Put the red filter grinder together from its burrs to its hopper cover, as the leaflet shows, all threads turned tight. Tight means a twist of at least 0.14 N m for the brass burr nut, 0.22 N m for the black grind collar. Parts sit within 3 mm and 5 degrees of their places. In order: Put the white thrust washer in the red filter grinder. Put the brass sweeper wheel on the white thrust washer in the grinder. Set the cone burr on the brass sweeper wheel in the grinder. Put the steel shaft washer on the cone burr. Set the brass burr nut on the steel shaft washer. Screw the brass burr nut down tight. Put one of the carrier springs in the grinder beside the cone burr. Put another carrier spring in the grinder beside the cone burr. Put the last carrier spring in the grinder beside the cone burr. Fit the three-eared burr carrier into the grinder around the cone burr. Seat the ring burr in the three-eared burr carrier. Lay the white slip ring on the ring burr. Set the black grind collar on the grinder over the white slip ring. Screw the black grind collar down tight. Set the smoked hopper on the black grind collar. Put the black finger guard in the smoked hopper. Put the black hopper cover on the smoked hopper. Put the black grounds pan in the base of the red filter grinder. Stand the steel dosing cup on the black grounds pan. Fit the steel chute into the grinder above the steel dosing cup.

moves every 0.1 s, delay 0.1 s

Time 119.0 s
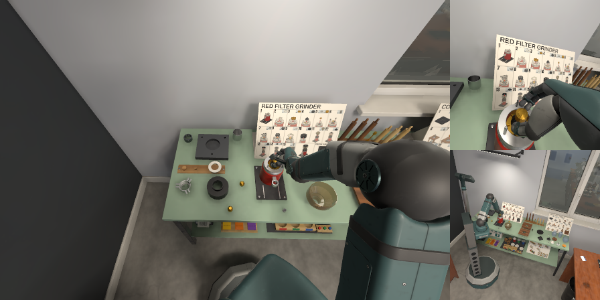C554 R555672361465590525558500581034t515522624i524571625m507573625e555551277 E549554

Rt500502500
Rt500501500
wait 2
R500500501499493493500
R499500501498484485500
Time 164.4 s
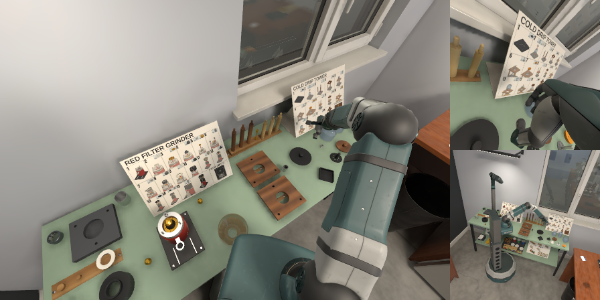C554 R614677405499600499540501592019t517523607i517570608m507543574e577567313 E519554

R545533507501506499500
R542536506501505499500
R537539506501504499500
R530540505500504500500
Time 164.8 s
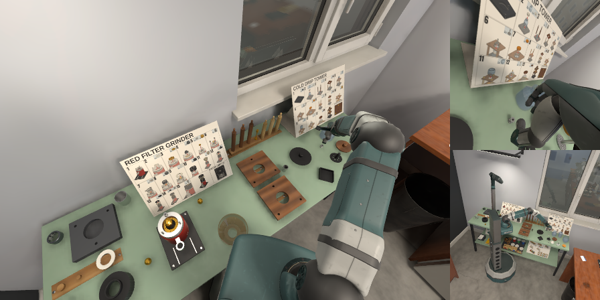C554 R633692408500600500548500588019t517523607i517570608m507543574e587584318 E519554

R519536503
R509529502501501499500
R503516501
hold
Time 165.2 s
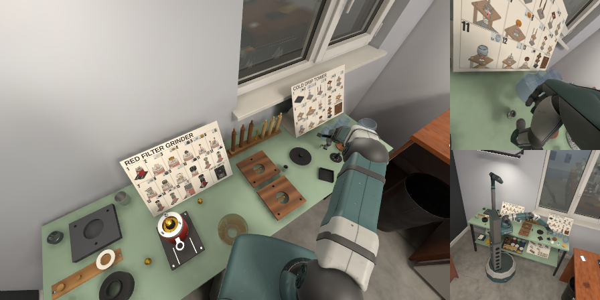C554 R640706409500600499550501586019t517523607i517570608m507543574e592602320 E519554

R500500499
hold
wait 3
R500500501
R499499502
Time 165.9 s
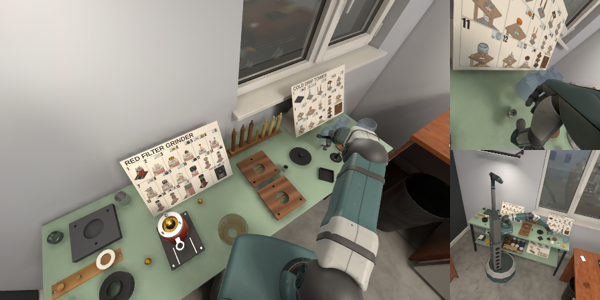C554 R640706409500600500550500586019t517523607i517570608m507543574e592602320 E519554

hold
hold
R501500499
hold
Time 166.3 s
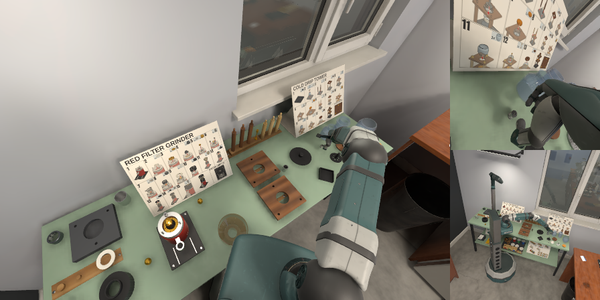C554 R640706409500600500550500586019t517523607i517570608m507543574e592603320 E519554

R498503500500500500500t500502499i500498499
R493509501500499500500t500504499i500496499m500500498
R492513502t500501500i500499500m499500500
R494515501t500503499i500498499m500500499
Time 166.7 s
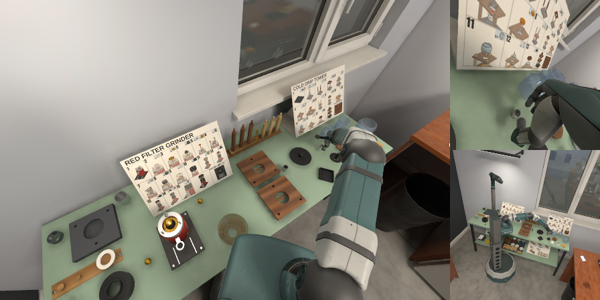C554 R638708410500600500550499587015t517525606i517567607m507543573e592603321 E519554

R496515502i500499500m500500497
R498512502498499501500t500503499i500498499
Rt500503500i500498500m500500497
Rt501503500i500499500m500500497
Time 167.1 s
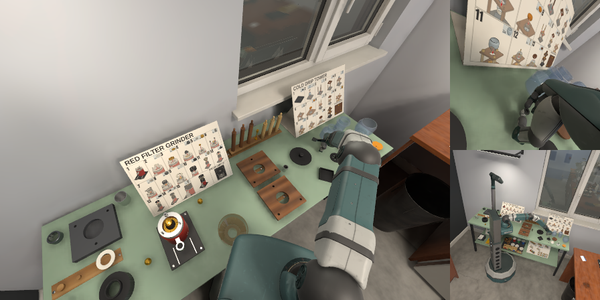C554 R637713410501600501549499587011t517528605i518564606m506543570e591607321 E519554

R501499500i500499500m500500497
Rt501502500i500498500m500500497
Rt500502500m500500497
Rt500502500i500498500
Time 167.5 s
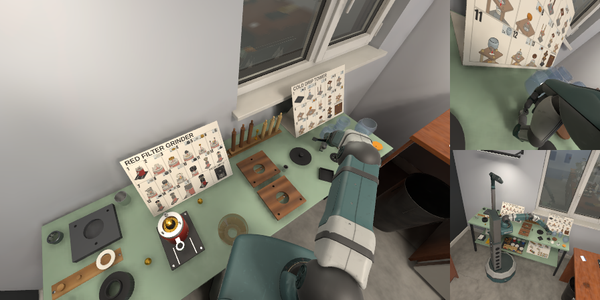C554 R637712410500600500549500587007t518531605i518563606m506543567e591607321 E519554

Rt500502500i500498500m500501498
Rt500502500i500498500
Rt500503501i500497502m500500509
R499500500t500503501i500497502
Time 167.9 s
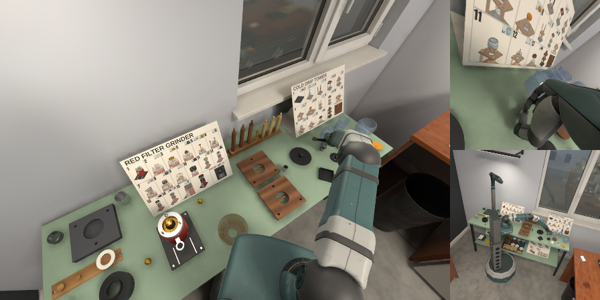C554 R637712410500600500549500587005t518533606i518561606m506544565e591607321 E519554

Rt500499500i500501500
Rt500500499i500499498m500500502
Rt500502498i500498497m500500497
Ri500497499
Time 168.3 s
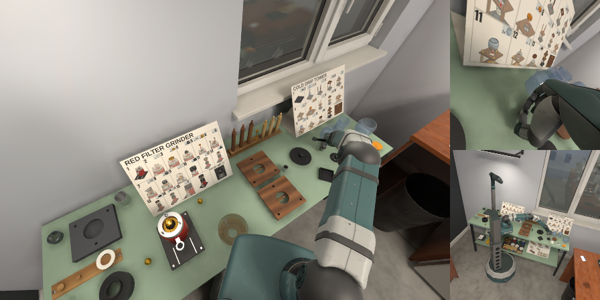C554 R637712410500600500549500587003t518534606i518560607m506543574e591607321 E519554

Rm500500497
Rm500500497
Rt500503499m500500497
Ri500497499m500500497
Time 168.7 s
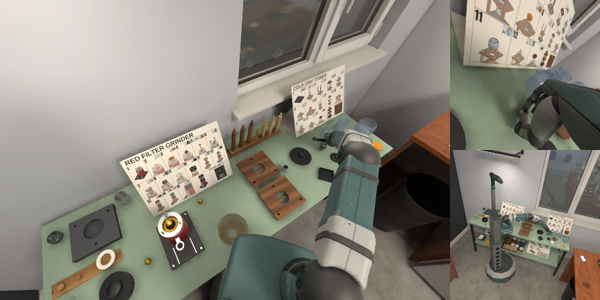C554 R637712410500600500549500587002t518534605i518559607m507544569e591607321 E519554

Rm500500497
R501500499m500500497
R502500499m500501498
R501500500500500500500m500501498
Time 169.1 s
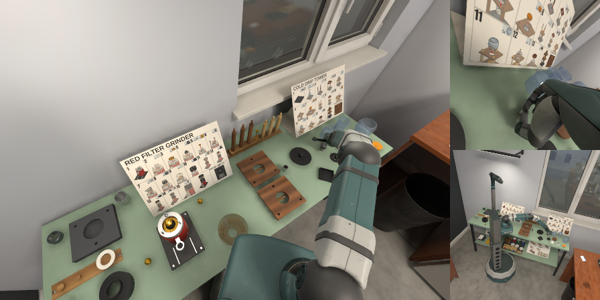C554 R637712410500600500549500587002t517535605i518559607m507544566e591607321 E519554

R500500500
hold
hold
R500487500
R498472499
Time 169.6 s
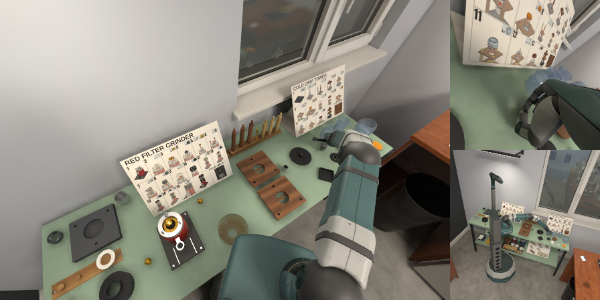C554 R637712410500600500549500587002t517535605i518559607m507545564e591607321 E519554

R490460496500499500500
R481456492500498500500
R471458489500497500500
R463463486499496500500
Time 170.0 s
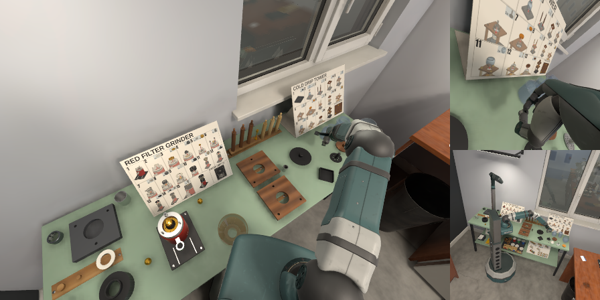C554 R633697408501600501548499588002t517535605i518559607m507545564e589591319 E519554

R458469484499495501500
R455474483499495501500
R453479482499494500500
R451482481499493500500
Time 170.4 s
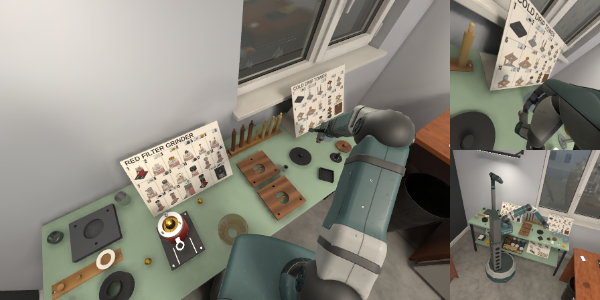C554 R616683401500600501542499591002t517535605i518559607m507545564e580571314 E519554

R449484481499493501500
R449486481499493501500
R449489481499492500500
R448490480499492500500
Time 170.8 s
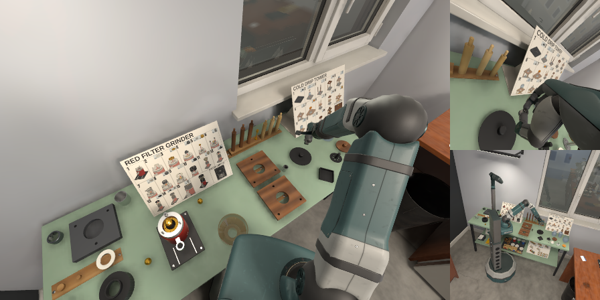C554 R598677394501600501533499594002t517535605i518559607m507545564e570557309 E519554

R448490480499492501500
R448490479499491501500
R448491478499491500500
R449491477500491500500
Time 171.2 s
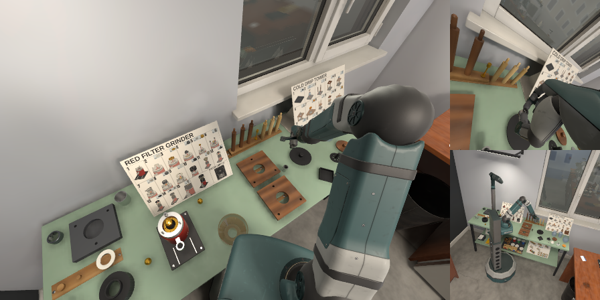C554 R574671384501600500520499598002t517535605i518559607m507545564e561549302 E519554

R450491476500490500500
R450491475499490500500t501502500
R450491474499490501500
R450491473499489501500
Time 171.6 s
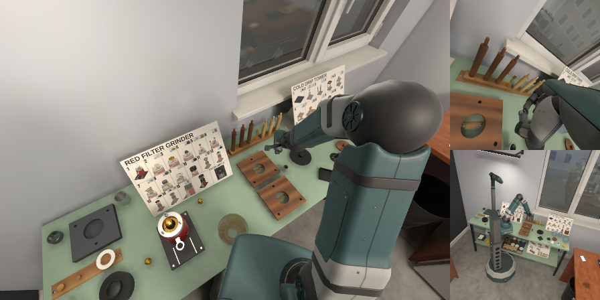C554 R556668375501600501507499600002t517535605i518559607m507545564e552542295 E519554

R450491472499488500500
R451491471499488501500
R451491470500488501500
R452491469500488501500
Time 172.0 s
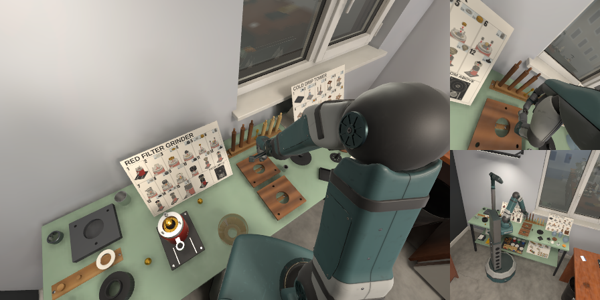C554 R533663361501600500488500599002t518534606i518559607m507545564e545537285 E519554

R452491468499487501500
R452491467499486500500
R452492467499486500500
R453492466499486501500
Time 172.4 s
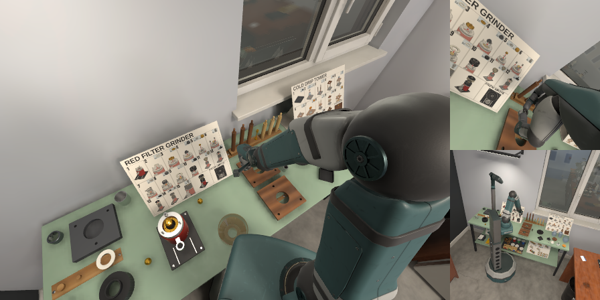C554 R514659348501600501469500595002t518534606i518559607m507545564e541533275 E519554

R453491465500485501500
R454491463500485501500
R454492463499485501500
R455493462499485500500
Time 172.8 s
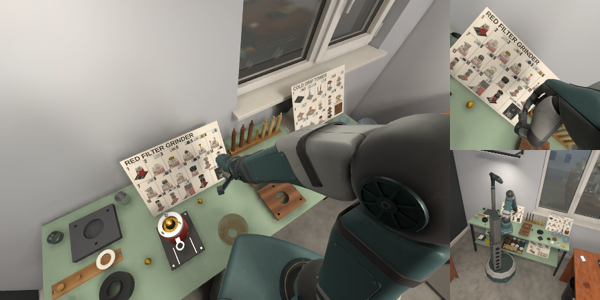C554 R496656333500600501449499586002t518534606i518559607m507545564e538530267 E519554

R455493462499484500500
R455494461499484501500
R454496461499484501500
R454498460499484501500
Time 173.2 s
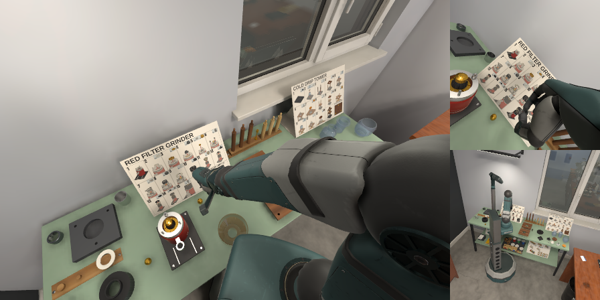C554 R478653318501600501431500572002t518534606i518559607m507545564e536530261 E519554

R454500460499485501500
R455503460499485501500
R456509461499486501500
R458515462500487501500
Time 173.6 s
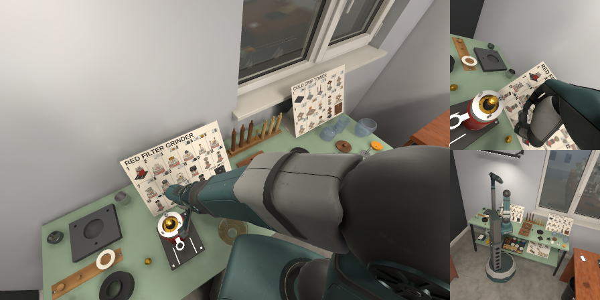C554 R460653303501600500416500555002t518534606i518559607m507545564e531530260 E519554

R463524466500488500500
R469532471499491500500
R480532481499495501500
R490527490
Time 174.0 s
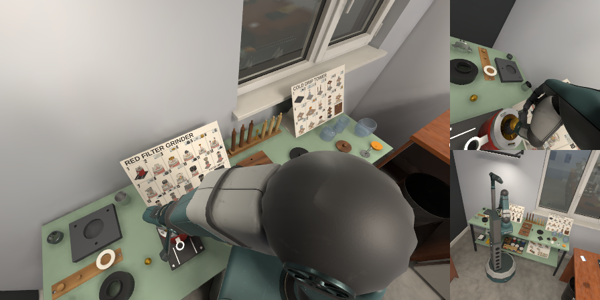C554 R445662290501600500408501540002t518534606i518559607m507545564e516536262 E519554

R497516495500499501500
R499506497
hold
hold
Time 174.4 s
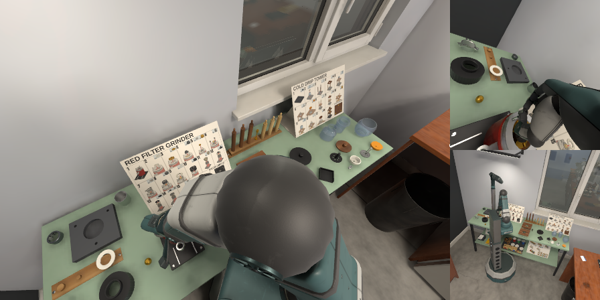C554 R443670287500600500407500538002t518534606i518559607m507545564e509539264 E519554

R500504502
R500508504500501500500
R500511503
R500514501
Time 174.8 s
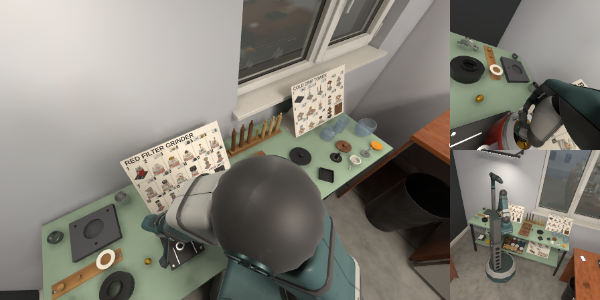C554 R442672288500600500408500538002t518534606i518559607m507545564e507541265 E519554

R501516501
R500515501
R500509500t500501500i500499500
Rt500499500i500501500
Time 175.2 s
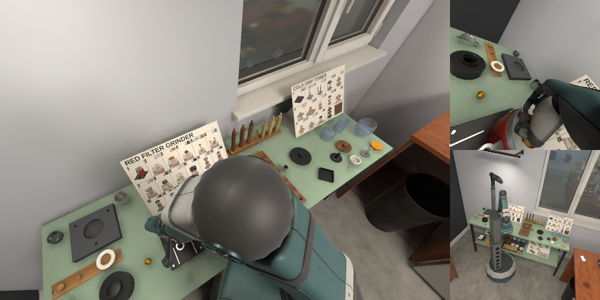C554 R443678288500600500408500539002t518534606i518558607m507545564e502544267 E519554

Rt500497501i499504500
Rt500497501i500503500
Rt500498500
Ri500501500m500499503
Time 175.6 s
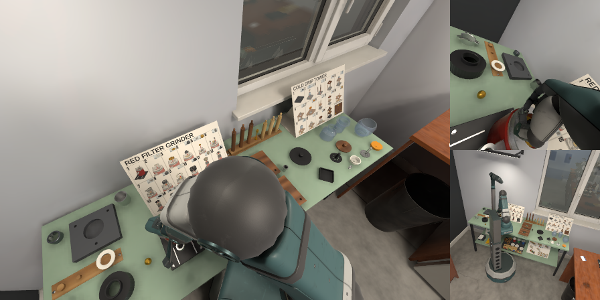C554 R443679288500600500408500539006t518532607i518561607m507545564e502545267 E519554

Rt500500499m500500506
Rm500499507
Ri500501500m500500506
Rm500500504
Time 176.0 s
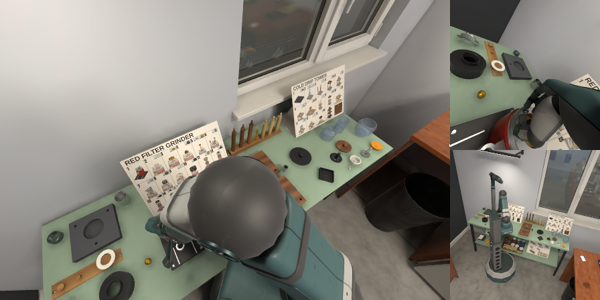C554 R443679288500600500408500539007t518531607i518562607m507544569e502545267 E519554

R500498500m500500503
R500491500
R500483500
R500475500
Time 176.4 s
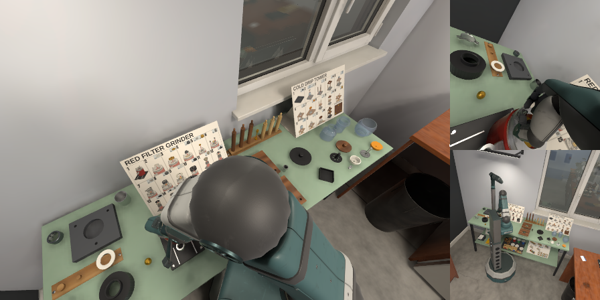C554 R443677288500600500408500539007t518531606i518563608m507543574e503544267 E519554

R500472500
R501475500
R501481500
R500490500
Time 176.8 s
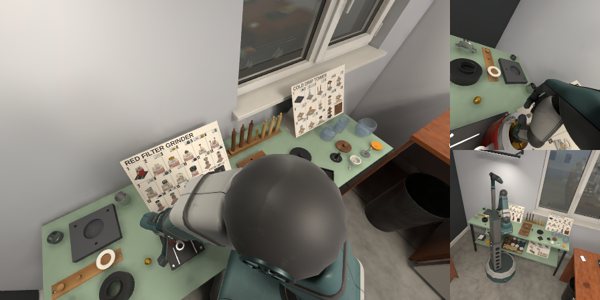C554 R443666288500600500408500539007t518531606i518563608m507543574e512538263 E519554

hold
R500500500
hold
B500500501
B500500503
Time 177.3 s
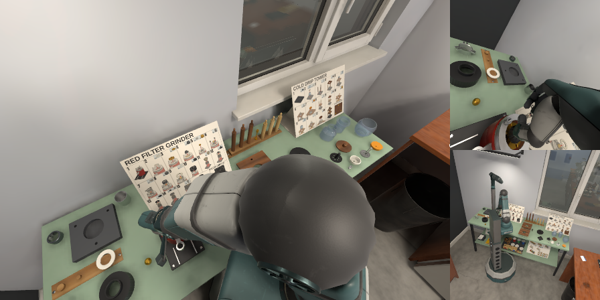C554 R443664288500600500408500539007t518531606i518563608m507543574e514537262 E519554

B500500508
B500500513
B500500519
B500500524
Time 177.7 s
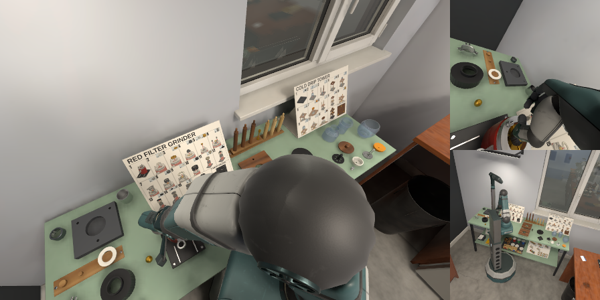C554 R443664288500600500408500539007t518531606i518563608m507543574e514537262 E519554

B500500529
R500500499 B500500534
B500500539
B500500543
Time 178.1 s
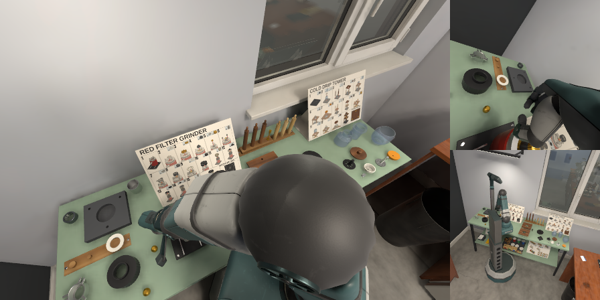C554 R443664288500600500408500539007t518531606i518563608m507543574e514537262 E519554

B500500548
B500500553
B500500557
B500500561
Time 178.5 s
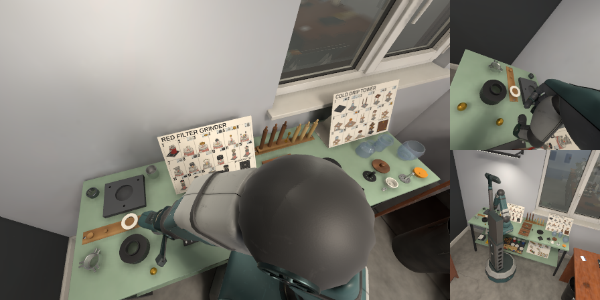C554 R443664288500600500408500539007t518531606i518563608m507543574e514537262 E519554

B500500564
B500500567
R499500499 B500500570
B500500574
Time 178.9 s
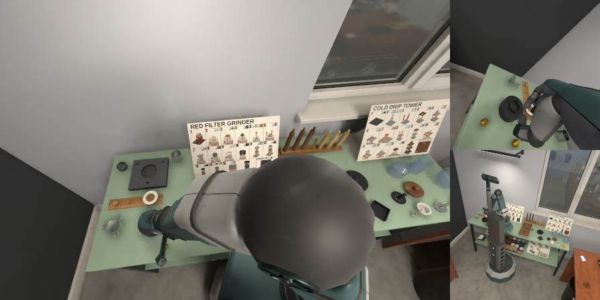C554 R443664288500600500408500539007t518531606i518563608m507543574e514537262 E519554

B500500577
B500500579
B500500581
B500500582
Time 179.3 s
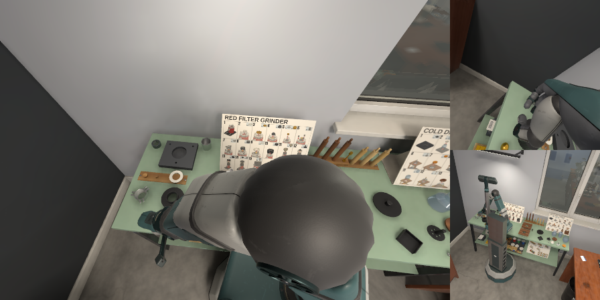C554 R442664288500600500408500539007t518531606i518563608m507543574e513537261 E519554

B500500584
B500500585
B500500586
B500500586
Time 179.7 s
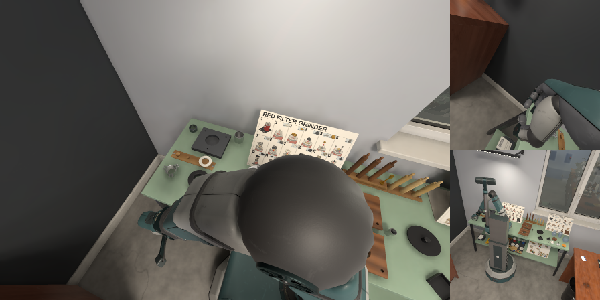C554 R442664288500600500408500539007t518531606i518563608m507543574e514537262 E519554

B500500587
B500500587
B500500586
B500500584
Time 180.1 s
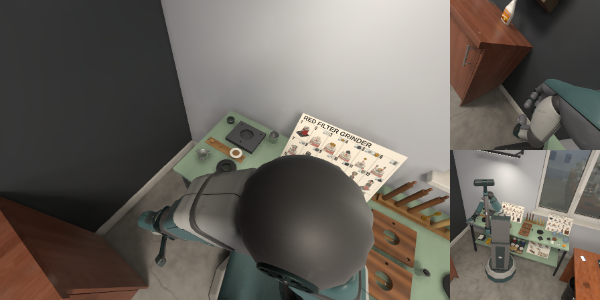C554 R442664288500600500408500539007t518531606i518563608m507543574e514537262 E519554

B500500583
B500500582
B500500579
B500500577
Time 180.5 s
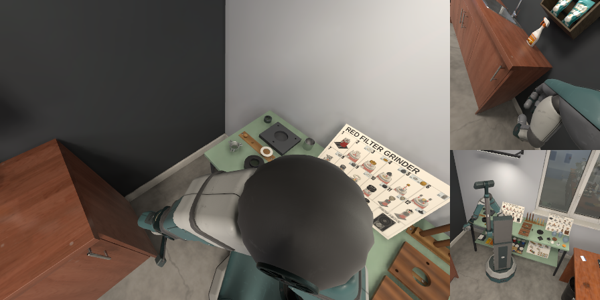C554 R442664288500600500408500539007t518531606i518563608m507543574e514537262 E519554

B500500574
B500500572
B500500568
B500500565
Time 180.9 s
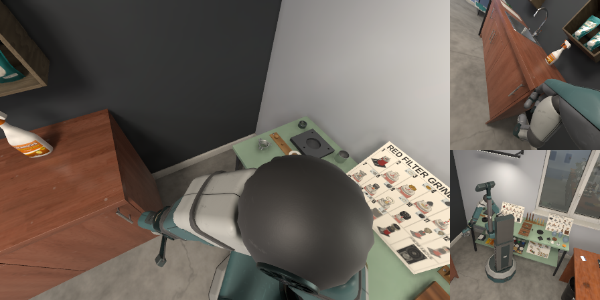C554 R442664288500600500408500539007t518531606i518563608m507543574e514537262 E519554

B500500561
B500500558
B500500553
R501500500 B500500549
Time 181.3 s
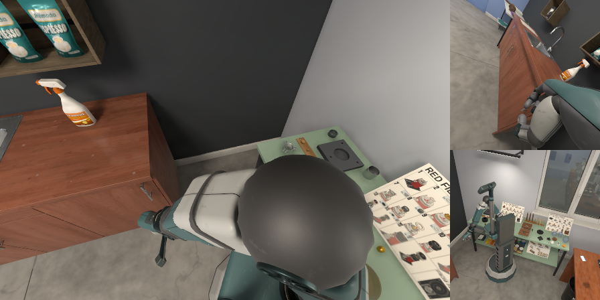C554 R442664288500600500408500539007t518531606i518563608m507543574e514537262 E519554

B500500544
B500500540
B500500535
B500500530
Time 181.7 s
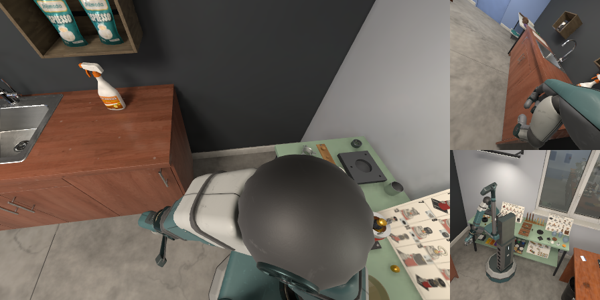C554 R442664288500600500408500539007t518531606i518563608m507543574e514537262 E519554

B500500524
R500499501 B500500519
B500500514
B500500509
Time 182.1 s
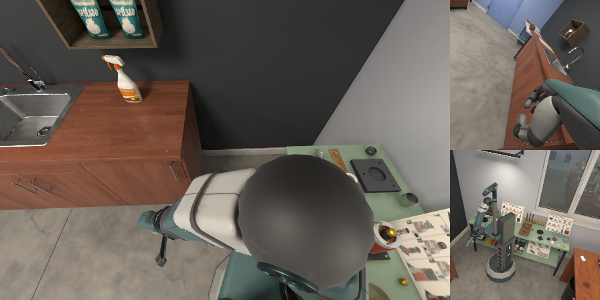C554 R442664288500600500408500539007t518531606i518563608m507543574e514537262 E519554

R501500500
B496500500
B489500500
B482500500
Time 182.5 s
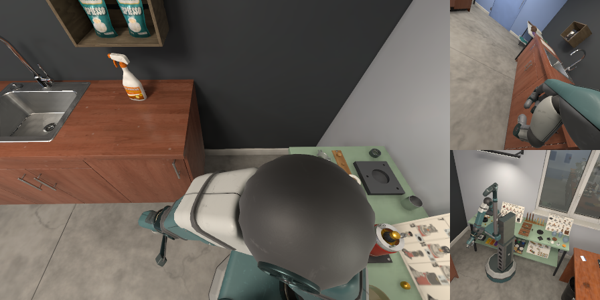C554 R443664288500600500408500539007t518531606i518563608m507543574e514537262 E519554

B474500500
B467500500
B461500500
B455500500
